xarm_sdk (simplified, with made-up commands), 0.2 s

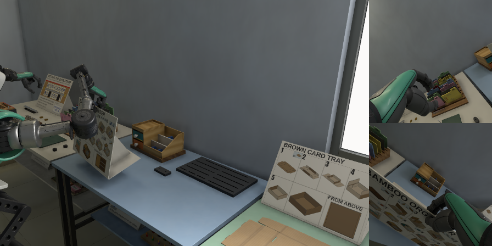R 537 -175 1104, -12 4 -99, 96 -23 -13, 0, tips 15 40 124, 24 53 124, 6 53 126, -10 43 56, -22 42 51. L 499 272 1156, 49 0 -87, -87 0 -49, 30, tips 15 -24 125, 23 -70 125, 7 -70 126, -10 -41 66, -21 -39 60. Base. Camera -519 -1444 1605, 78 54 -33, 57 -82 1
right.set_servo_cartesian([537.1, -175.5, 1104.4, -172.5, -0.7, 76.7])
right.set_gripper_position(0)
right.move_thumb(14.9, 40.5, 124.3)
right.move_index(23.9, 53.4, 124.5)
right.move_middle(6.0, 52.7, 125.7)
right.move_ring(-10.2, 42.8, 55.9)
right.move_little(-21.9, 41.5, 50.7)
left.set_servo_cartesian([498.7, 271.5, 1155.9, -150.8, 0.0, -90.2])
left.set_gripper_position(268)
left.move_thumb(14.7, -24.4, 124.9)
left.move_index(23.3, -69.7, 125.1)
left.move_middle(6.7, -69.8, 125.7)
left.move_ring(-9.5, -40.5, 65.5)
left.move_little(-21.5, -38.8, 59.7)
base.move(0.0, 0.0, 0.0)

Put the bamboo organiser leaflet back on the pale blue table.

right.set_servo_cartesian([540.5, -175.3, 1091.0, -172.4, -0.7, 76.1])
right.move_thumb(16.1, 60.7, 116.1)
right.move_index(21.5, 43.7, 120.1)
right.move_middle(5.2, 41.3, 119.5)
right.move_ring(-10.6, 42.3, 55.7)
right.move_little(-21.5, 41.5, 50.6)
left.set_servo_cartesian([498.3, 271.1, 1156.0, -150.8, 0.0, -90.2])
left.move_thumb(14.8, -24.5, 124.9)
left.move_middle(6.7, -70.3, 125.6)
left.move_ring(-9.6, -40.5, 65.2)
left.move_little(-21.2, -38.8, 59.2)
base.move(0.0, -0.1, 0.0)
